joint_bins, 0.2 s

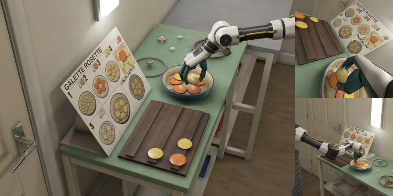R joints -7 68 85 80 -45 -19, 413 -572 78, 0 0 -100, 99 16 0, 43, tips 16 18 125, 24 77 125, 7 76 125, -10 43 56, -22 42 51. Torso joints 430. Base. Camera 694 721 1033, -6 -78 -63, -100 7 0

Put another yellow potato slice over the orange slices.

123 134 114 156 131 93 76 128 128 128 128 128 128 128 128 128 128 128 128 128 128 128 128 128 128 128
